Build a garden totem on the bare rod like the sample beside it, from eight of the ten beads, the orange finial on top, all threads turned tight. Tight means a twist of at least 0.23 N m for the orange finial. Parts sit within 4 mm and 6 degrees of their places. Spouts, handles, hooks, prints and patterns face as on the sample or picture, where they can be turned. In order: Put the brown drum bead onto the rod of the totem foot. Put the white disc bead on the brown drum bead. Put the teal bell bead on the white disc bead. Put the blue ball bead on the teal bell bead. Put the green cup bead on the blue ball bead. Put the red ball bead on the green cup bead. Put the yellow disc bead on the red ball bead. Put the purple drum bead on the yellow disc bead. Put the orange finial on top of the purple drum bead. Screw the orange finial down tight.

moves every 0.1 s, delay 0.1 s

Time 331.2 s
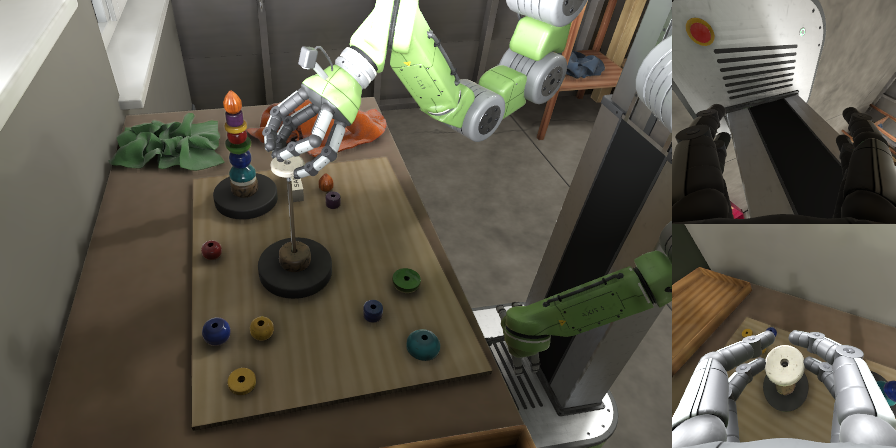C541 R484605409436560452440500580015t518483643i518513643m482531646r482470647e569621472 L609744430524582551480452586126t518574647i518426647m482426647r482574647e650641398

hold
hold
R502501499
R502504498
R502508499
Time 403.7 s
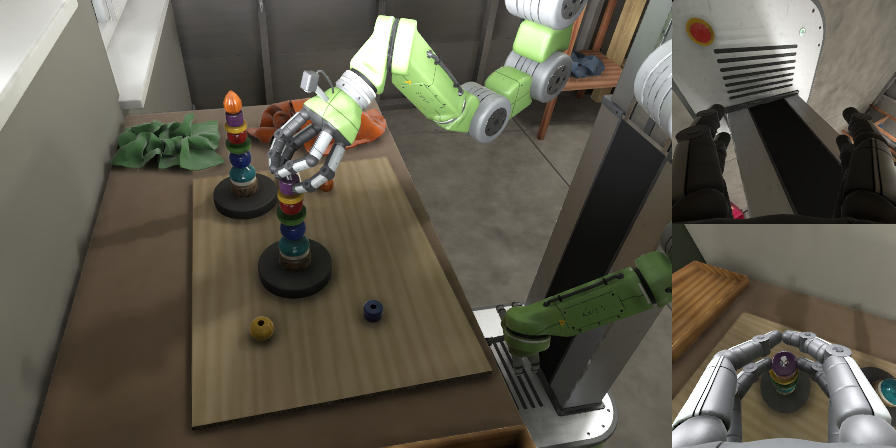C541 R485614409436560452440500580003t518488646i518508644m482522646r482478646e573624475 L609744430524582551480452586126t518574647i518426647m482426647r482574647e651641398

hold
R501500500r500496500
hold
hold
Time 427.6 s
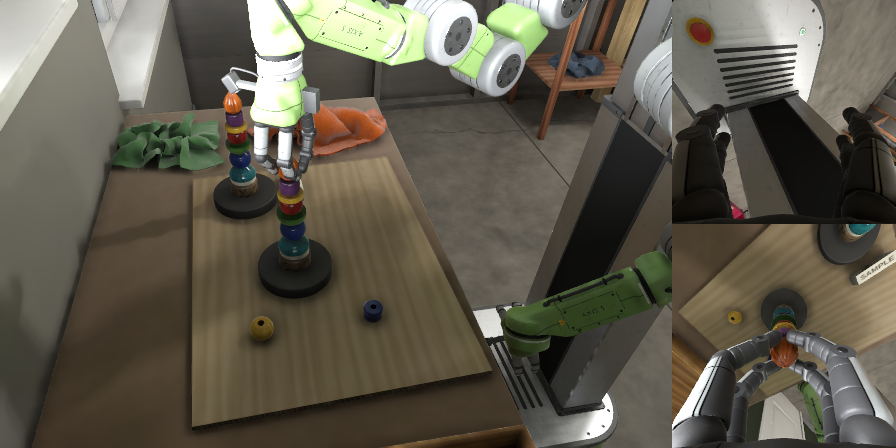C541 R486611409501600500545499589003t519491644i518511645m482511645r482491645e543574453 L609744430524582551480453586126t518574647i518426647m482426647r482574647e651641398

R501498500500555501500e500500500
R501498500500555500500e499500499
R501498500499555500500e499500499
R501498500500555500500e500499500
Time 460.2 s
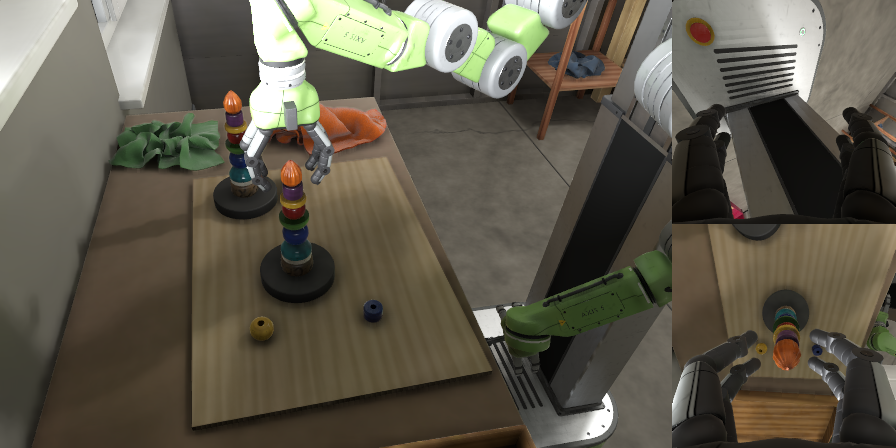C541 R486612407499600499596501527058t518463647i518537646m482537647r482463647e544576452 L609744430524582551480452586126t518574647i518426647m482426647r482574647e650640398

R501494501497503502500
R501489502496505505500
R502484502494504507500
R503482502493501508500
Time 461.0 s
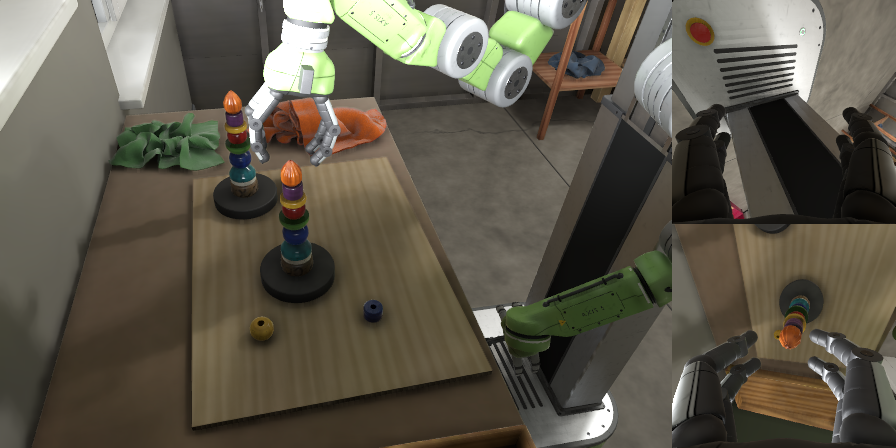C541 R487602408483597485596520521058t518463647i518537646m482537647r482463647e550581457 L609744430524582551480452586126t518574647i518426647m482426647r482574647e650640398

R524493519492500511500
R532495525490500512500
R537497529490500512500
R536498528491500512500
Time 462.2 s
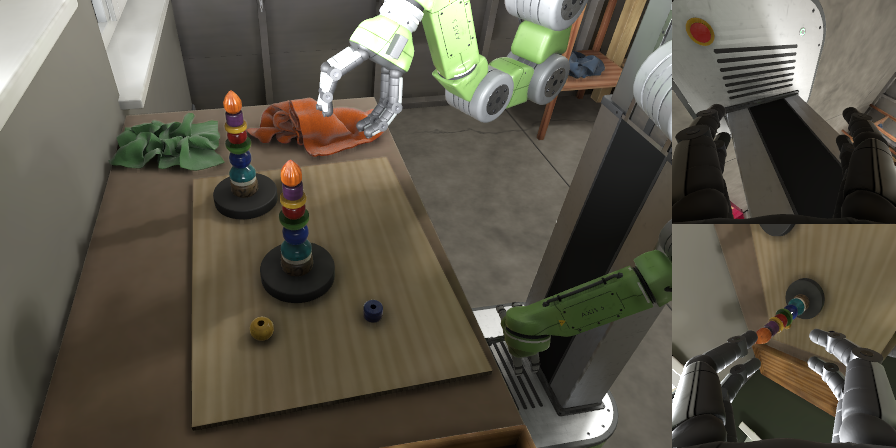C541 R508597425454581463584553511058t518463647i518537646m482537647r482463647e571611474 L609744430524582551480452586126t518574647i518426647m482426647r482574647e650640398

hold
hold
hold
hold
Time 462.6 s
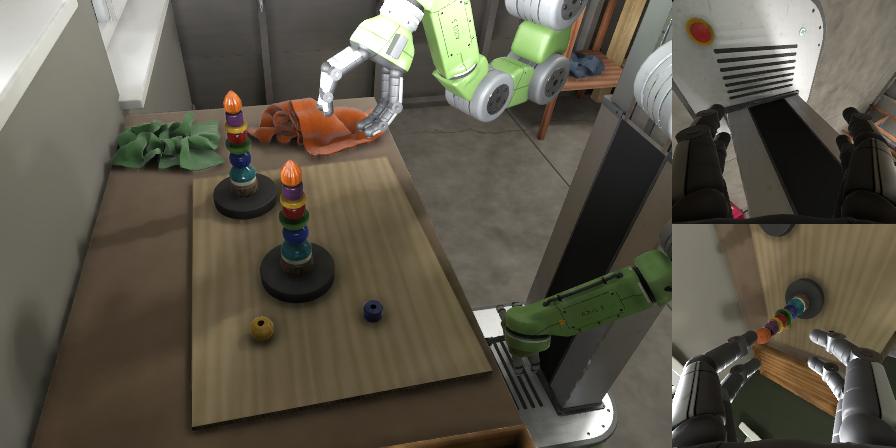C541 R508597425454581463584553512058t518463647i518537646m482537647r482463647e571611474 L609744430524582551480452586126t518574647i518426647m482426647r482574647e650640398

hold
hold
hold
hold
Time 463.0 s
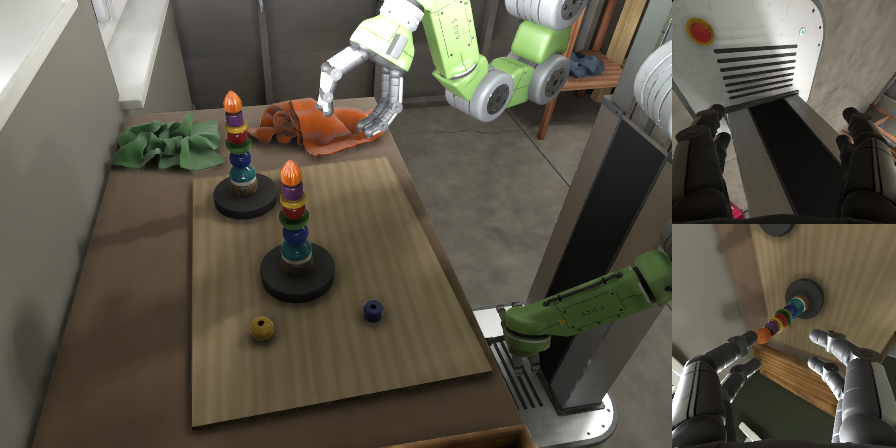C541 R508597425454581463584553512058t518463647i518537646m482537647r482463647e571611474 L609744430524582551480452586126t518574647i518426647m482426647r482574647e650640398

done
